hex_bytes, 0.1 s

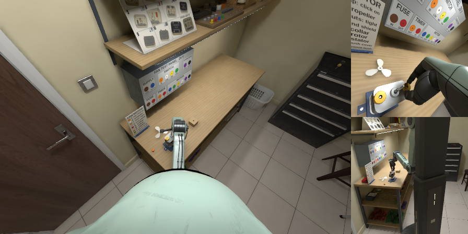R 1 815 514, 0 100 1, 1 -1 100, 8, tips 13 37 148, 21 75 150, 8 54 76, -14 52 68. Base. Head 5 52. Camera 956, 0 79 61, 100 0 0

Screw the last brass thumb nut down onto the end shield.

800800800800800800E928067DA801801828804800800800800800800800800800800800
